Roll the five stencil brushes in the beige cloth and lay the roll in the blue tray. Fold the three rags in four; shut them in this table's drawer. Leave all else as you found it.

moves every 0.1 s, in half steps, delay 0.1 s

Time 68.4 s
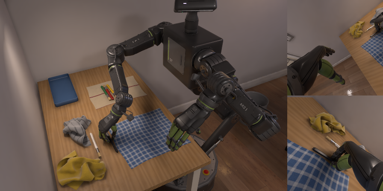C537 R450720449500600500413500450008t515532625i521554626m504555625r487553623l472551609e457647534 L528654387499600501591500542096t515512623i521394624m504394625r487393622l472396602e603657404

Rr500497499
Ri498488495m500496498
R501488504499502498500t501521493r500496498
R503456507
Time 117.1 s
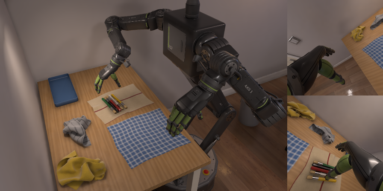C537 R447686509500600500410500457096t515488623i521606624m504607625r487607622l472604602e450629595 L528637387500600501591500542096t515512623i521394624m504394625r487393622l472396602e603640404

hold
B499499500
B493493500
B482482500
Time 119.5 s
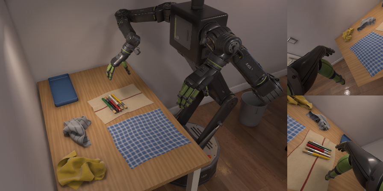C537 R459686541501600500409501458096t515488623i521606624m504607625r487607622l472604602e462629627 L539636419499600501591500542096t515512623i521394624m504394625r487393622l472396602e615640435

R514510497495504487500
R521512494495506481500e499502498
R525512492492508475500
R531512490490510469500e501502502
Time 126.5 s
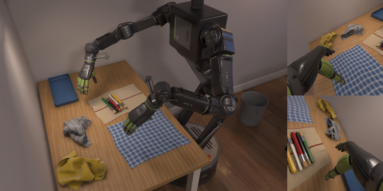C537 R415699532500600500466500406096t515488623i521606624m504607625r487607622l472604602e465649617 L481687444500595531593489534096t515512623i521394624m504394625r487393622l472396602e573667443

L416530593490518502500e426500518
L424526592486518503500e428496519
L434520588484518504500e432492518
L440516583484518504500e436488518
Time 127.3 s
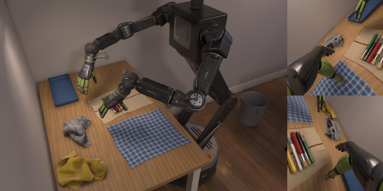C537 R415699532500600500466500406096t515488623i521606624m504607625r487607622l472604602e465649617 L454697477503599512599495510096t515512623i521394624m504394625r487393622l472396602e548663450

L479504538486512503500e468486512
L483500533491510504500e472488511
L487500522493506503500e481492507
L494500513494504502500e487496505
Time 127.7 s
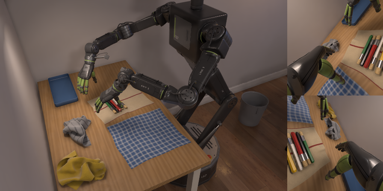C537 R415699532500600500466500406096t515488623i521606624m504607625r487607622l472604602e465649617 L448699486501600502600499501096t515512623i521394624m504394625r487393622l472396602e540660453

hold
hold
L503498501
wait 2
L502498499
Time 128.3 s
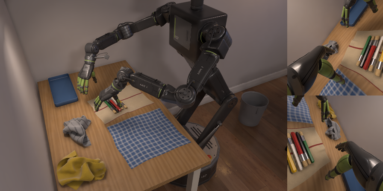C537 R415699532500600500466500406096t515488623i521606624m504607625r487607622l472604602e465649617 L447699487500600500600500500096t515512623i521394624m504394625r487393622l472396602e540659453

hold
L504496499
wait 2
Rt500501500i500498500m500498500r500499500l500499500 Lt500499500i500501500m500501500r500501500l500501500
R502500499t500512501i500483501m500488500r500488500l501491505 L503502501t500489501i500512501m500512500r500512500l500509505
R502504499500498500500t500513501m500488500l501492504 L501504502i500513501l500508504
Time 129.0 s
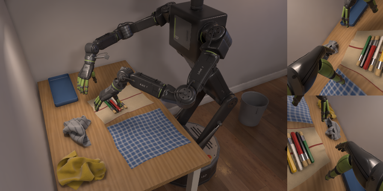C537 R415699532500600500466500406096t515489623i521604624m504606625r487606622l472603603e465649617 L447699487500600500600500500096t515511623i521396625m504394625r487394622l472397603e540659453

R504508499t500515501i500486501m500488500r500489500 L499508503t500485501i500514501m500512500r500512500
R504510499t500513500i500487500m500488500r500489500l500490504 L498510501501502502500t500487500i500512500m500512500r500512500l501510504
R503512497498498501500t499513500i500487500m500488500r500488500l500488502 L498512501t500487500i500512500m500512500r500512500l500513502
R503512497498496501500t500513500i500488500m500488500r500489500l500488501 L498514501t500488500i500510500m500512500r500512500l500513501
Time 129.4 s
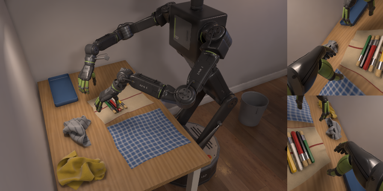C537 R415701532500600500467500406065t515506624i521584625m504589625r487590622l473591609e466650616 L446701487500600500600500499066t515494624i521414626m504411625r488411622l473409609e540660453

R503512497t500512500i500495500m500488500r500488500l500489500 L497514503500502500500t500488500i500511500m500512500r500512500l500510500
R503516497500498500500i500495500m500489500r500489500l500496500 L497516503t500498500i500501500m500501500r500506500l500503499
R503518497500496500500i500495500m500499500l500495500 L497516503501502502500t501488498i500507499m500503499r500506500l500503500
R503516497t500501500i500498500m500497500 L496516501t500498500i500503500m500505500r500504500l500503500
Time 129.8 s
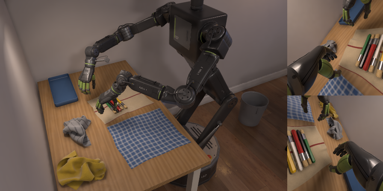C537 R415704531500600499468499405042t515519624i521575625m504576625r487577622l473579609e466651615 L445704488500600500600500498045t515483624i521424626m504422625r488423622l473421609e540661454

R501516497500498500500t500508498i500496499m500497499 L496518501498502501500t500497500m500505500l500503500
R503518497498496501500t501518496i500491498m500492499 L497518503t499501501i500501500m500504500
R503518497t500503500i500499500m500499500 L496518501500502500500t500491499i500506499
R503516497500498500500t500494502i500504501 L496516501501502502500t500501500i500501500
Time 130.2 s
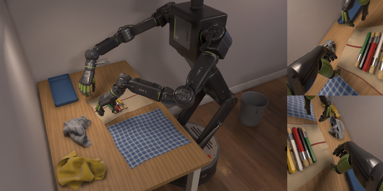C537 R415709530500600499471499404023t516531622i521567624m504571624r487573622l473576609e467654613 L444709488499600500600501497038t515480624i521427625m504426625r488427622l473425609e539663456

R503516497500498500500t499489502 L497516503501502502500t500501500m500501500
R503516497500496500500 L497516503
R503516497 L496516501501502502500
R501514497498498501500t500499500 L498516501i500499500
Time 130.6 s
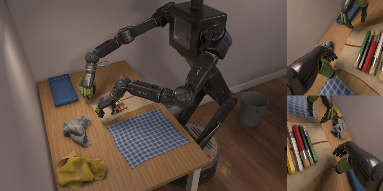C537 R415713529500600499473499404036t515521624i521573625m504573625r487573622l473576609e468655611 L443713489499600500600501495036t515479624i521428626m504427625r488427622l473425609e539664458

R501512497499498503500 L499514503500502500500
R501510497501498502500 L499512503500502500500
R504510499500496500500 L499510503
R504508499 L499510503
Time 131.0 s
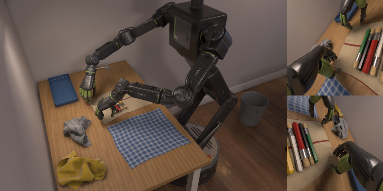C537 R415716529499600498474498403037t515521624i521573625m504573625r487573622l473576609e468656610 L442716489498600500600502494037t515479624i521427626m504427625r488427622l473425609e539665459

R504506499 L498506501
L500502500
R502500499 L502500499
L503500501500502500500
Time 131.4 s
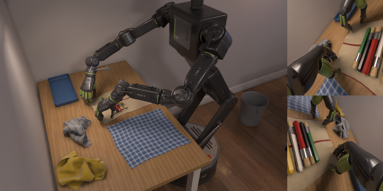C537 R415718528500600498476498403037t515520624i521573625m504573625r487573622l473576609e469657609 L441718489498600500600502494037t515479624i521427626m504427625r488427622l473425609e538665460

hold
L502496499
hold
R503498501
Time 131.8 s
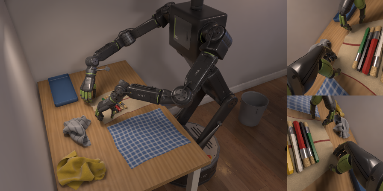C537 R415718528500600498476498403037t515520624i521573625m504573625r487573622l473576609e468657609 L441718489499600500600502493037t515479624i521427626m504427625r488427622l473425609e538665460

hold
R504496500
hold
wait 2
R503500501 L503502501
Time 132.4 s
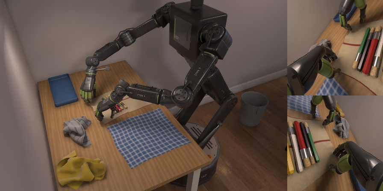C537 R416718528500600498476498403037t515520624i521573625m504573625r487573622l473576609e468657609 L441718489498600500600502493037t515479624i521427626m504427625r488427622l473425609e538665460

R504502500 L503504501
R504506499 L503506503
R504506499 L503506503
R504504500 L503506503
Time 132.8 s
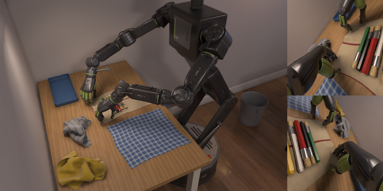C537 R416719528500600498476498403037t515520624i521573625m504573625r487573622l473576609e469657609 L442719490499600500600501493037t515479624i521427626m504427625r488427622l473425609e538666460

R503502501
R503500501 L501500502
hold
hold
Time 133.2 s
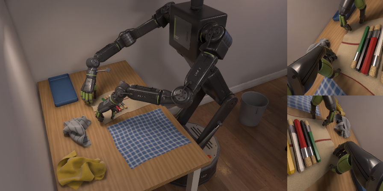C537 R416720528500600498476498403037t515520624i521573625m504573625r487573622l473576609e469658608 L441720490498600500600502493037t515479624i521427626m504427625r488427622l473425609e538666461

hold
R502498499 L503498501
R502502499 L503502501
R502504499 L503504501
R503506501 L502506499
L502506499
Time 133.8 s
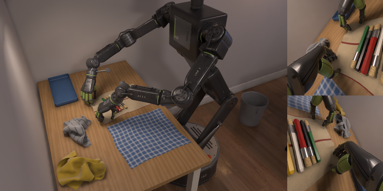C537 R416720528500600498476498403038t515520624i521573625m504573625r487573622l473576609e469658608 L442721490498600500600502493037t515479624i521427626m504427625r488427622l473425609e538666461

Rt500501500 L502506499
L502508499
hold
hold
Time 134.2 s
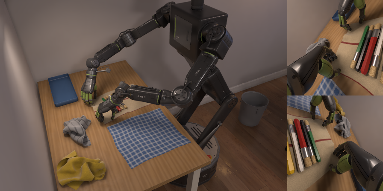C537 R416720528500600498476498403037t515520624i521573625m504573625r487573622l473576609e469658608 L441721490498600500600502493037t515480624i521427625m504427625r488427622l473425609e538666461

L504506499
Rt500501501
hold
R504508500
R504508500t499501500 Lt500499501
hold
Rt500507499i500495500m500495500r500494500l500495500 Lt500495500i500505500m500504500r500505500l500505500
R505506502 L503506501t500494500
R507506502t500506500i500495500r500494500l500495500 L503506503t500493499i500505500m500504500r500505500l500505500
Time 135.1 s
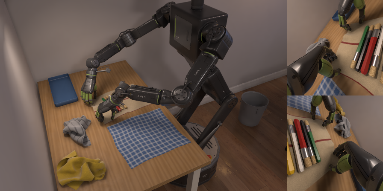C537 R416720528500600498476498403034t515522625i521571626m504571625r487571622l473573609e469658608 L441721490499600500600501493034t515479625i521429626m504429625r488429622l473427609e538666461

R508506499t500505500i500495500m500495500r500494500l500495500 L504506505i500505500m500504500r500505500l500505500
R508506499i500495500r500494500l500495500 Lt501493499i500505500m500504500r500505500l500505500
R509506501t501505500i500495500m500495500r500494500l500495500 L504506505t501495500i500505500m500504500r500505500l500505500
R509506501t502506500i500494500m500495500r500494500l500495500 Lt501496500i500506500m500504500r500505500l500505500
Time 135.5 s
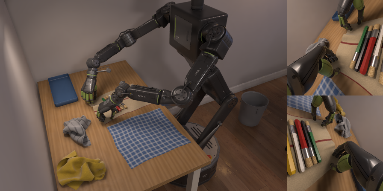C537 R417720528500600498476498403025t513526625i521565626m504566625r487564622l473568609e469658608 L442721491499600500600501493025t514474624i521435626m504433625r488434622l472432609e538667461

R509506501i500495500m500495500r500494500l500495500 L506506504t501496500i500505500m500504500r500505500l500505500
R509506501t502505500i500494500m500495500r500494500l500495500 L506506504t502495500i500506500m500504500r500505500l500505500
R509506501t501505500i500494500m500495500r500494500l500495500 L504506505t502495500i500506500m500505500r500505500l500505500
R509506501t501505500i500494500m500495500r500494500l500495500 L504506505t502495500i500506500m500504500r500505500l500505500
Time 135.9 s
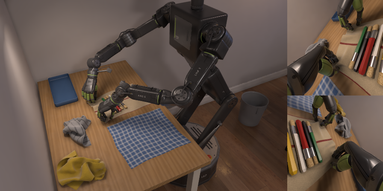C537 R417720528499600498476498403014t514531625i521559626m504560625r487557622l472562609e469658609 L442721491498600500600502493016t513471624i521441626m504438625r488440622l472438609e538667462

R509506501t501505500i500494500m500495500r500494500l500495500 L505508507t502495500i500506500m500505500r500505500l500505500
R509506501t501506500i500494499m500495500r500494499l500495500 Lt501495500i500506499m500505500r500506500l500505500
R509506501t501506500i500493499m500495500l500495500 L507508506t501494500i500506499m500505500r500506500l500505500
R509508501t501506500m500495500l500495500 Lt502494500i500505499m500505500r500506500l500505500
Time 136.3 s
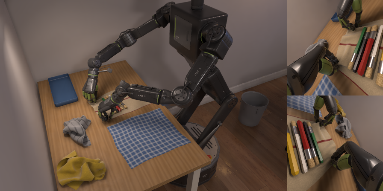C537 R418720528499600498476498403002t514536625i521552626m504554625r487550622l472556609e470659610 L442721492498600500600502493006t513467625i521448626m504444625r488447622l472444609e538667462

Rt502506500m500495500l500495500 L503506503t502493500m500505500l500505500
Rt502507500m500495500r500499500 Lt503492500m500505500
Rt503509497i500497499m500498499 Lt503491500m500505500
R504508500t504522491i499490496m501494496 Lt503490499
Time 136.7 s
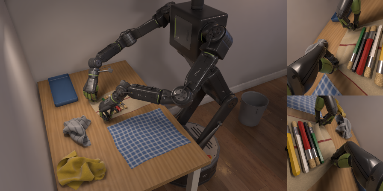C537 R419720528499600498476498403000t513539626i521548625m504549627r487547621l472550609e470659610 L442721493498600500600502493000t512464626i521452625m504450626r488452622l472451609e538667462

Rt506533483i498484492m501491494 L503508501m500501499
Rt506534482i497481491m501490495 Lt504479493i499508497m500505497r500501500
Lt506467486i498514494m501508495
Lt507460480i497519491m501511494
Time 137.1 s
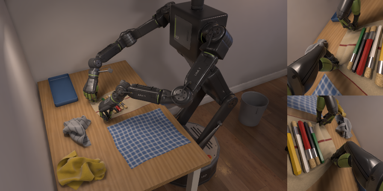C537 R419721528499600498476498403000t514545623i521549625m506548625r487547621l472549609e470659610 L442721493499600500600502493000t512462626i521452625m504450626r487453622l472451609e538667462

hold
hold
hold
hold
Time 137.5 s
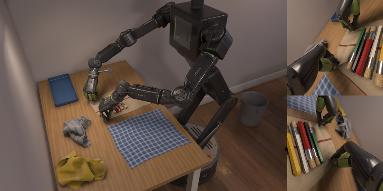C537 R419720528499600498476498403000t514545624i522549625m507548625r487547621l472549609e470659610 L442721493498600500600502493000t512459625i522453625m502451625r488453622l472451609e538667462

hold
hold
hold
hold
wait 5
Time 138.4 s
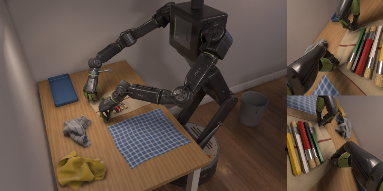C537 R419720528499600498476498403000t514545624i522549625m507548625r487547621l472549609e470659610 L442721493498600500600502493000t512458625i522453625m502451626r488453622l472451609e538667462

hold
hold
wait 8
R505502502 L504502499
R507496502 L506498498
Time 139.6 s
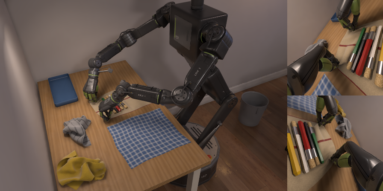C537 R419720528499600498476498403000t514545623i522549625m507549626r487547621l472549609e470659610 L442721493498600500600502493000t511458625i522453625m502450626r488453622l472451609e538667462

R507490502 L506490500
R507486502 L506484500
R505480502 L504480500
R505480502 L505480502
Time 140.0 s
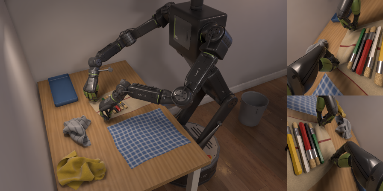C537 R420718528500600498476498403000t514545623i522549625m507549626r487547621l472549609e469658612 L443719493498600500600502493000t512458625i522453625m502450626r488453622l472451609e539667461

R503484501 L504484500
R502488499 L503488501
R502492499
Rt501501500i499500500m497500499r500504500l501504500
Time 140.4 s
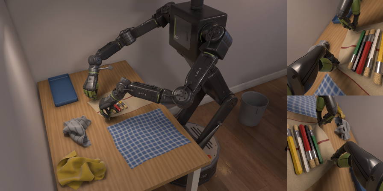C537 R420716528500600498476498403000t514545623i522549625m507549626r487547621l472549609e469657612 L443717493498600500600502493000t511458625i522453625m502450626r488453622l472451609e539666460

hold
Rt501503499i499499499m497500498l500503500
Rt503512496i499493497m499497498
Rt503517493i499490496m500495497
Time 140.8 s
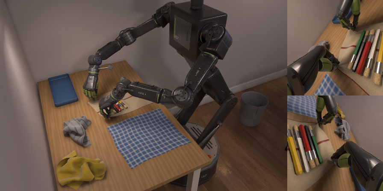C537 R420716528500600498476498403000t513545624i521551626m504550625r487551621l472553609e469657612 L443717493499600500600502493000t511458625i522453625m502450626r488453622l472451609e539666460

Rt505525488i498485493m501493496
Rt504520491i498487495m501494497
hold
Rt505519491i500486494
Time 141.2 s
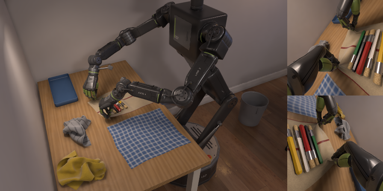C537 R420716528500600498476498403000t512547623i520552626m504551626r487551621l472553609e469657612 L443717493499600500600501493000t511458625i522453625m502450626r488453622l472451609e539666460

Rt504513494i500489495m501495497
Rt504513495i500490496
Rt504517492i498489495m501493496
Rt505523488i498484493m500491495
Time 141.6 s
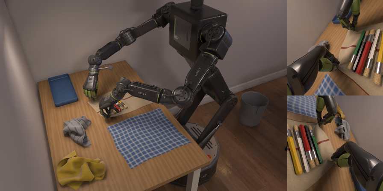C537 R420716528500600498476498403000t513547623i521551626m504551626r487551621l472553609e469657612 L443717493499600500600501493000t511458625i522453625m502450626r488453622l472451609e539666460

Rt505522489i498485493m500492496
hold
Rt504517492i496490495
hold
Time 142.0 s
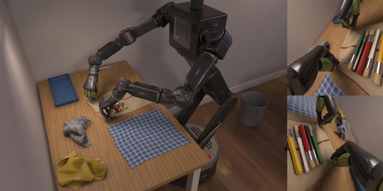C537 R420716528500600498476498403000t513550622i523548625m503551625r487551621l472553609e469657612 L443717493499600500600502493000t511458625i522453625m501450626r488453622l472451609e539666460

Rt505518491i497489495
Rt506518491
hold
Rt506516492i499489495m502492496
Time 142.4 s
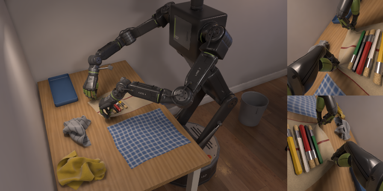C537 R420716528500600498476498403000t512550622i521548625m503552626r487551621l472553609e469657612 L443717493499600500600501493000t511458625i522453625m501450626r488453622l472451609e539666460

hold
hold
Rt506518491i499488495
Rt506519490i499488494
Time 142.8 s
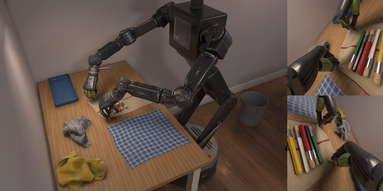C537 R420716528500600498476498403000t512550622i521548625m504552626r487551621l472553609e469657612 L443717493499600500600501493000t511458625i522453625m501450626r488453622l472451609e539666460

Rt506518491i499488495
Rt505516492i499489495
Rt506518491i499488495
Rt505516492i499490495
